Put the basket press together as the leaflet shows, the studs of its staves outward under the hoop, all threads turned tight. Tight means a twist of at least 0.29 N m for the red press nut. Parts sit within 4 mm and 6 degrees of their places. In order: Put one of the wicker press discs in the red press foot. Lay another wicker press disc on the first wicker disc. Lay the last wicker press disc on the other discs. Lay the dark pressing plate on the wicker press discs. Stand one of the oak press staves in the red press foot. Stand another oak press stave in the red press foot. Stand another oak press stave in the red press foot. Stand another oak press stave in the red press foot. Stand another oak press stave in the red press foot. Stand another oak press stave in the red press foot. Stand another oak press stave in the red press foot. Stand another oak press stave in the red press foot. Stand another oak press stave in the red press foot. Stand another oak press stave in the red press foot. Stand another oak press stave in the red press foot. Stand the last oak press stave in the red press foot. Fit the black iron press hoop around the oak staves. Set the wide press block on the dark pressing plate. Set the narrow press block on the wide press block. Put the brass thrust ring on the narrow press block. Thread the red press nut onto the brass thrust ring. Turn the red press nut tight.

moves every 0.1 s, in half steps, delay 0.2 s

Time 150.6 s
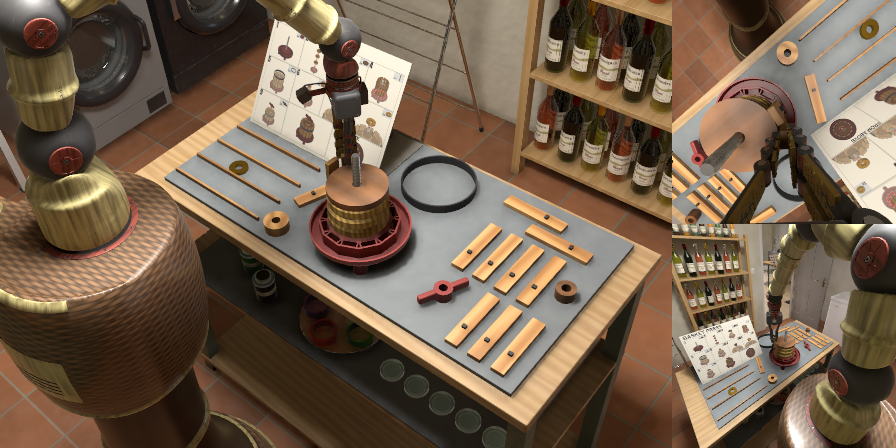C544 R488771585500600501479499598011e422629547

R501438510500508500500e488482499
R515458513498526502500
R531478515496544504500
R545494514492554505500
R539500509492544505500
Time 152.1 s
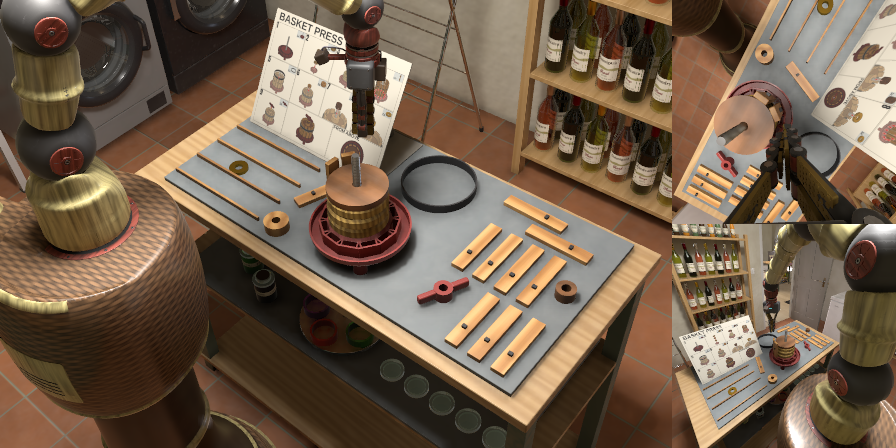C544 R496760589496600497514504599000e425629548

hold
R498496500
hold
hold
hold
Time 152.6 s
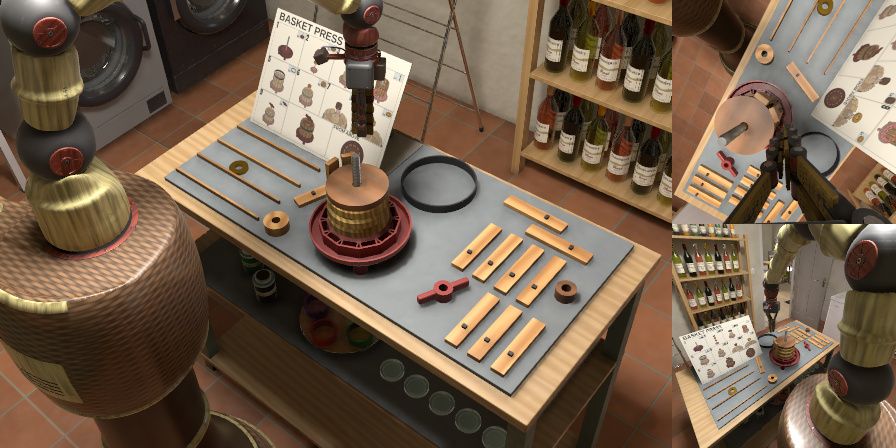C544 R496760589496600497514504599000e425629548

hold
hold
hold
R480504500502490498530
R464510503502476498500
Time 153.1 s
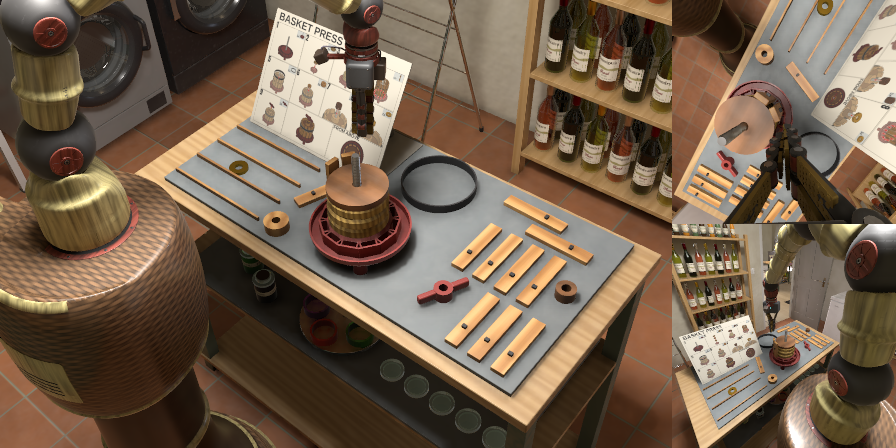C544 R496760589496600497514504599000e425629548

R458512503504460496500
R468508501506450497500
R475516488506458497500
R482524476504476498500
R490522475502490500500
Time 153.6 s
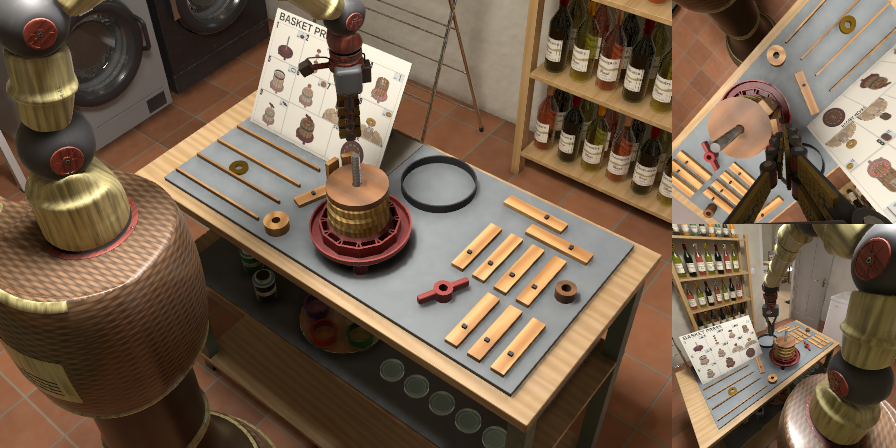C544 R489763589499600500483500598005e420627547

R497510484
hold
hold
hold
hold
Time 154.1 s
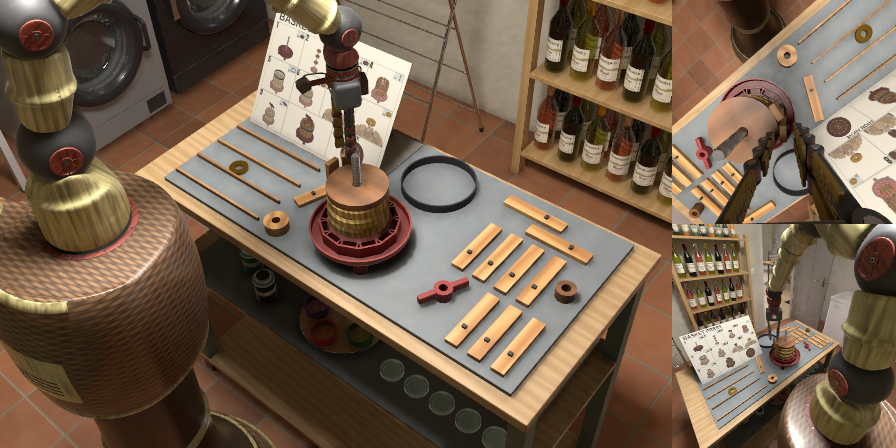C544 R488767585499600501478499598030e421627546

hold
hold
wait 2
R496510498
R496522498
R496528498500502500500
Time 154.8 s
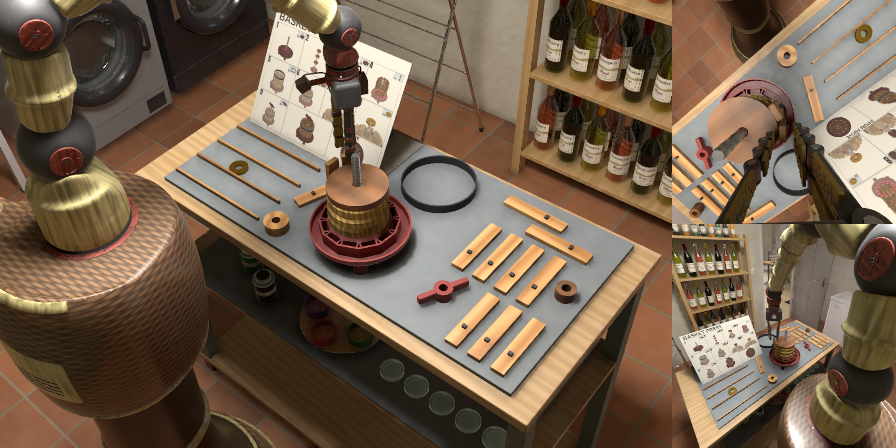C544 R488767585499600501478499598030e421628546

R498520500
hold
R496500498
hold
R496496498500500500470
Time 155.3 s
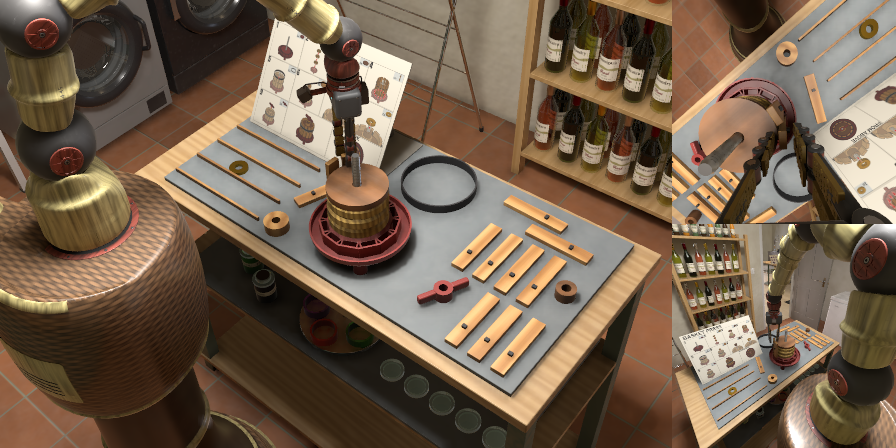C544 R488773585499600501479499598030e423630547

R498498500
hold
hold
hold
hold
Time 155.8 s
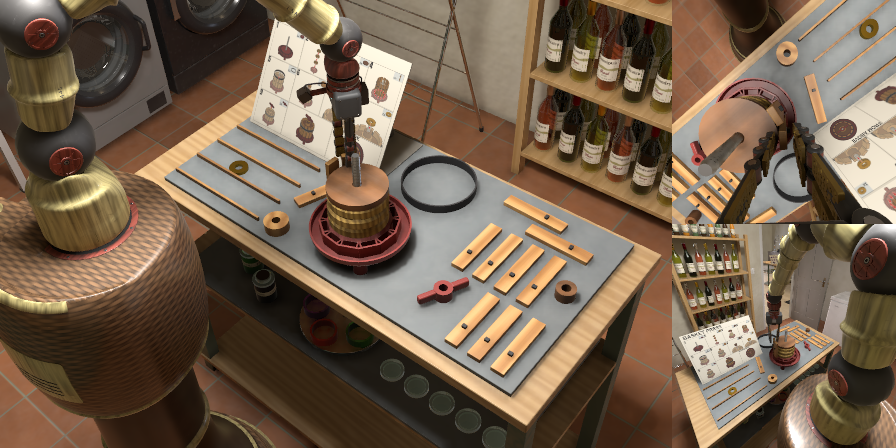C544 R488773585499600501479499598023e423630547

hold
hold
hold
hold
hold
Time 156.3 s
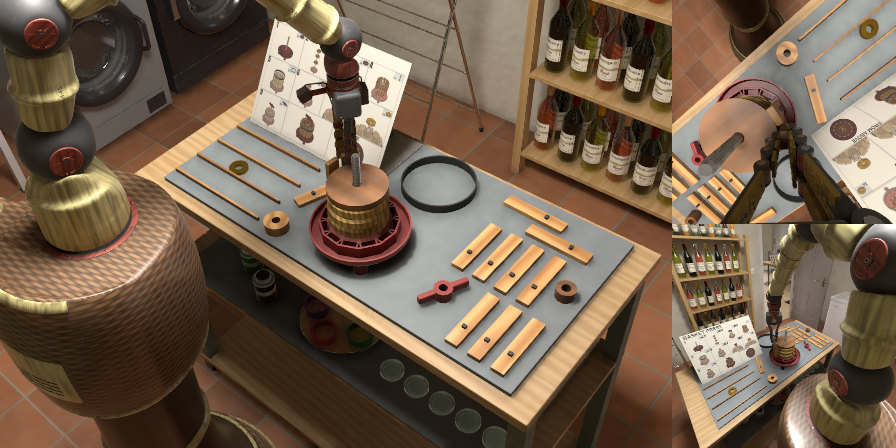C544 R488773585499600501479499598011e423630547

hold
R498474498
R498450500
R500434506500502498500
R501440510500508498500
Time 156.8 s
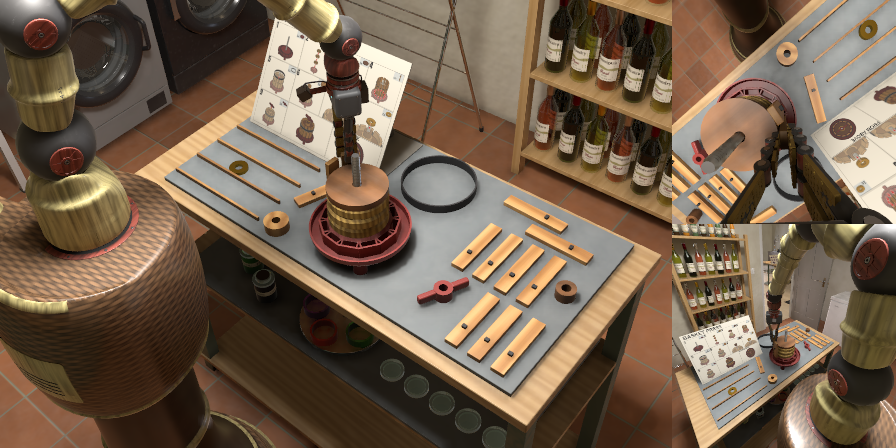C544 R488769585499600501479499598011e422628546

R515458515498526500500
R531478515496544504500
R545494512491554507500
R551500510489554507500
R544502506487546509500
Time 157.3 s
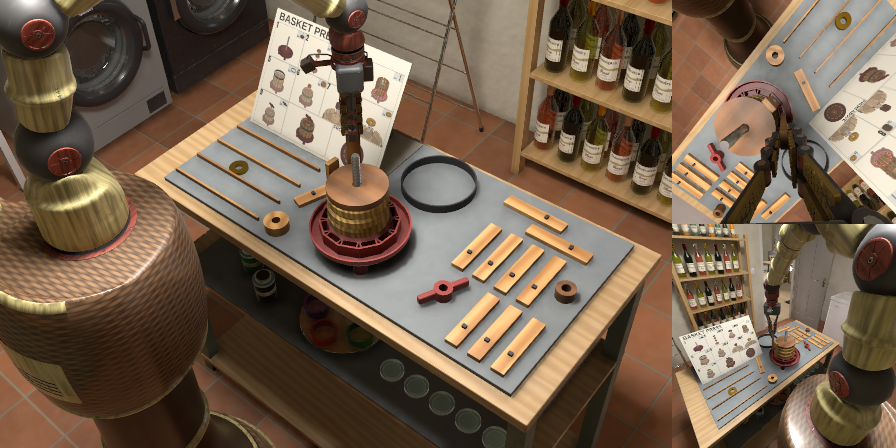C544 R494760589497600498505502600011e424627548

R532500503487534507500
R516498499492520503500
R502498498
R494498498500502500500
hold
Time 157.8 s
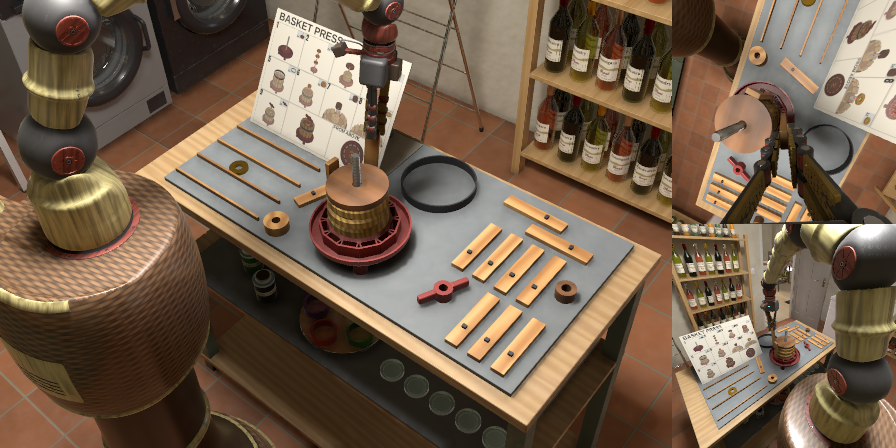C544 R502761590490599491531512594011e432633552

hold
hold
hold
hold
hold
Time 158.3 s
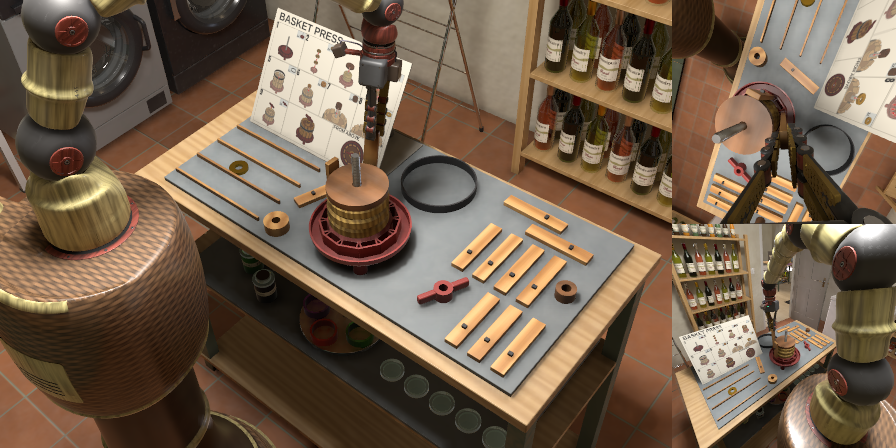C544 R501761590490599491531512594011e433634552

hold
R493506493
R489518491
R489520491
R494514496500498500500
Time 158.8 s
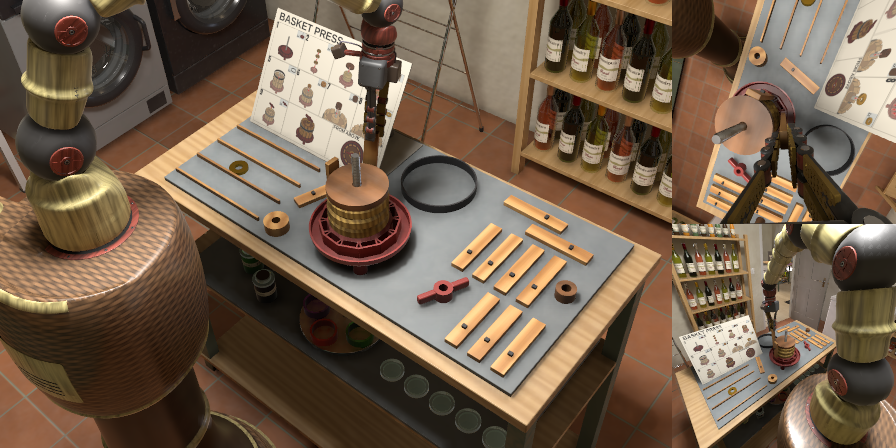C544 R500763589490599491531512594011e433634552

R498506498
R498504498
hold
hold
hold
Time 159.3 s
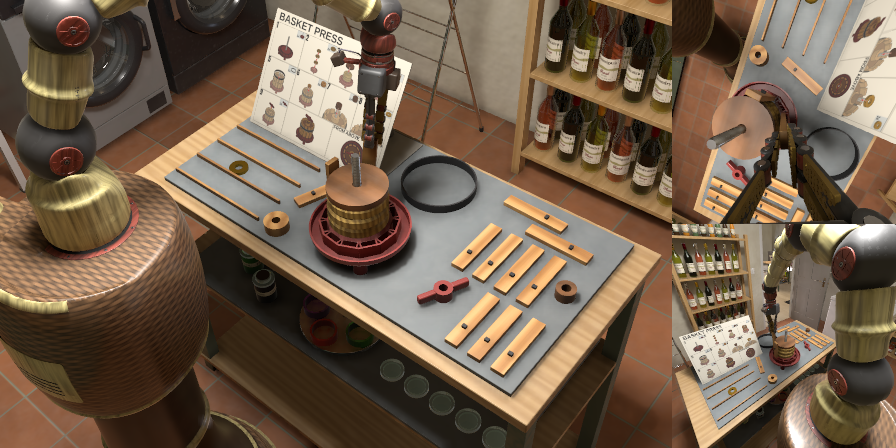C544 R500766588489599491530512595011e434635552

R496498498
R498498500
R500498500
R504498502
R506498502
R504498502
R500500500502500498500
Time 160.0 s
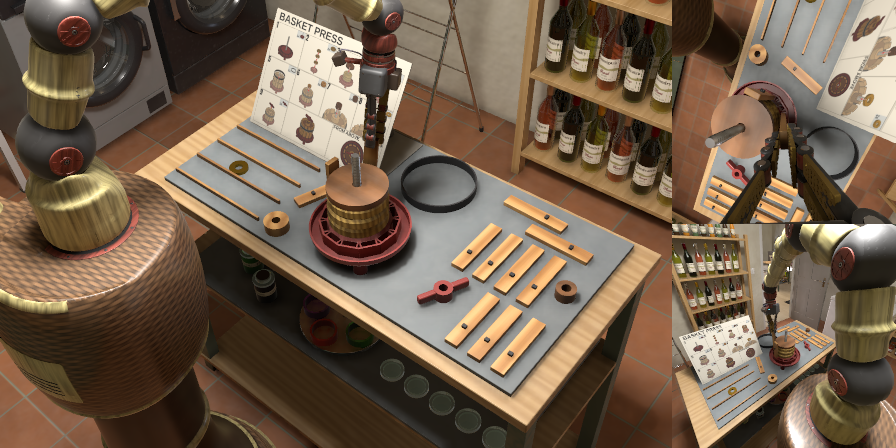C544 R501766589489599491530512595011e434636553

R494500498502500496500
R491500493504500494500
R489500491506500495500
R489500491506500495500
R491500491504502496500
